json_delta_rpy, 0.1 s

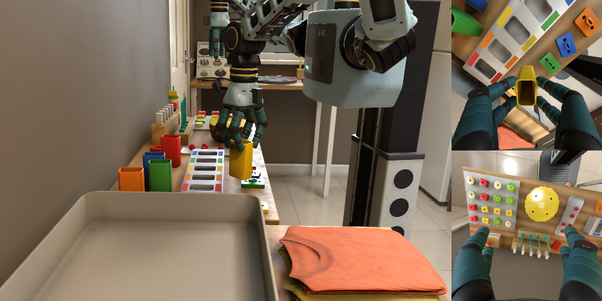R 327 -360 285, 0 0 -100, 0 100 0, 112, tips 19 -66 131, 19 66 131, -19 66 131, -19 -66 131. L 352 185 128, 1 0 -100, -82 -57 -1, 27, tips 19 21 130, 19 -22 131, -19 -22 131, -19 21 131. Base. Camera 523 1014 367, -15 -94 -29, -99 16 1

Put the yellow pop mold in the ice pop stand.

{"left": {"position": {"x": 13.4, "y": -11.7, "z": 5.3}, "rotation": {"roll": 0.0, "pitch": 0.0, "yaw": 7.3}, "grip": 0.10}}
